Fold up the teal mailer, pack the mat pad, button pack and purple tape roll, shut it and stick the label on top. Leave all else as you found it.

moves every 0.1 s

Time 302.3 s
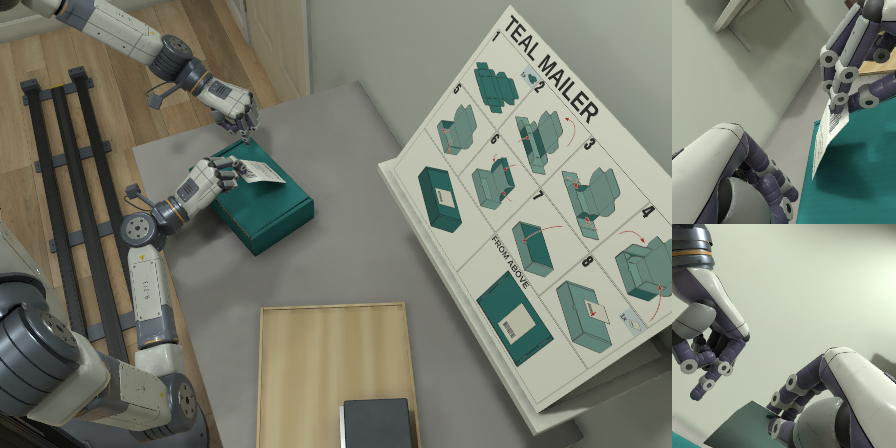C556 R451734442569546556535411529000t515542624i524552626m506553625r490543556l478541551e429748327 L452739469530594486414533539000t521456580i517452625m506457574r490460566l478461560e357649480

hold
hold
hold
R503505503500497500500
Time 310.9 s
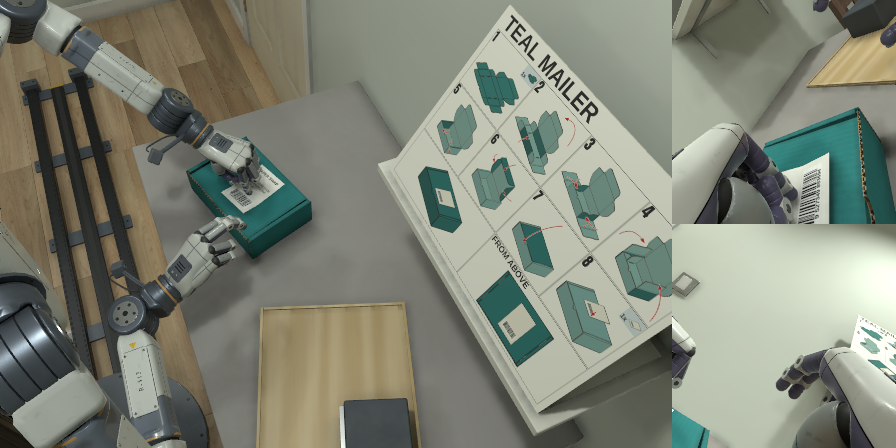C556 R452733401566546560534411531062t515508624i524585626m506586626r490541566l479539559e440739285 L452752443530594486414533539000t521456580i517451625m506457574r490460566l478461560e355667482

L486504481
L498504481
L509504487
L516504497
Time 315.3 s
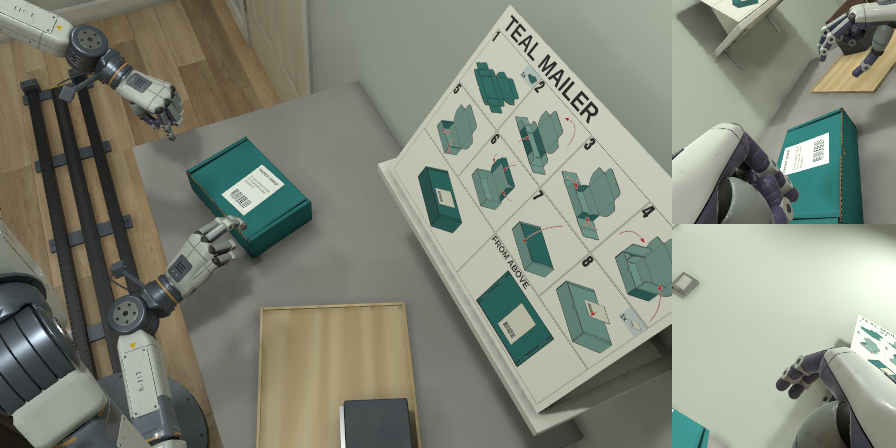C556 R453733401566546560534411531062t515508624i524585626m506586626r490541566l479539559e440738285 L415728462530594486414533540000t521456580i518452625m506457574r490460566l478461560e312648480

hold
hold
hold
hold
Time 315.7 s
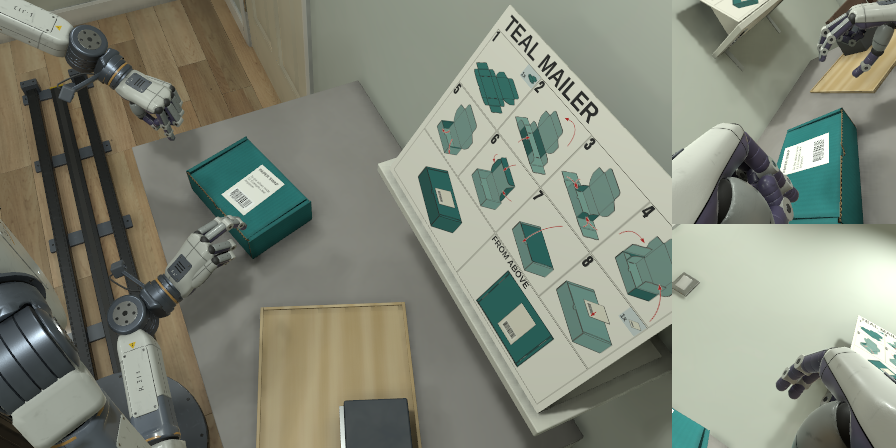C556 R452733401566546560534411531062t515508624i524585626m506586626r490541566l479539559e440738285 L415728462530594486414533540000t521456580i518452625m506457574r490460566l478461560e312648480

hold
hold
hold
hold
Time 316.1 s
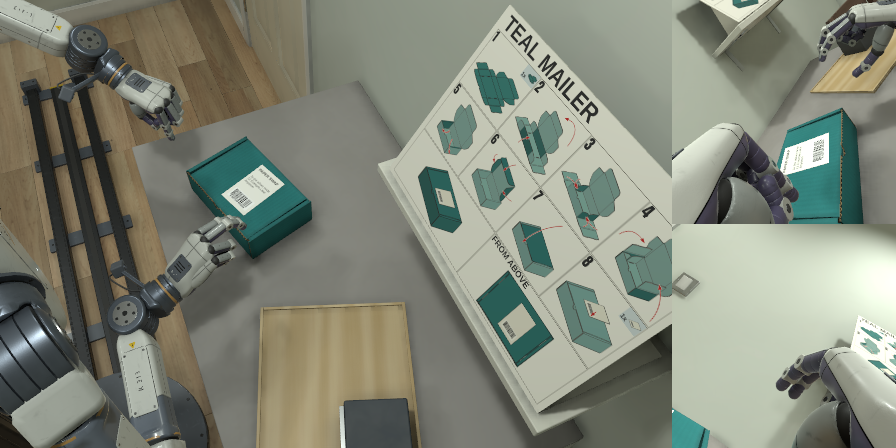C556 R452733401566546560534411531062t515508624i524585626m506586626r490541566l479539559e440738285 L415728462530594486414533540000t521456580i518452625m506457574r490460566l478461560e312648480

hold
hold
hold
hold
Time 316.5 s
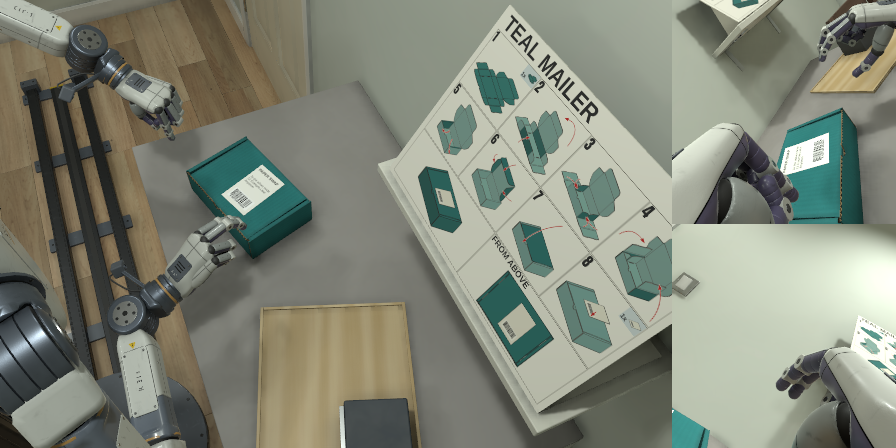C556 R452733401566546560534411531062t515508624i524585626m506586626r490541566l479539559e440738285 L415728462530594486414533540000t521456580i518452625m506457574r490460566l478461560e312648480

done
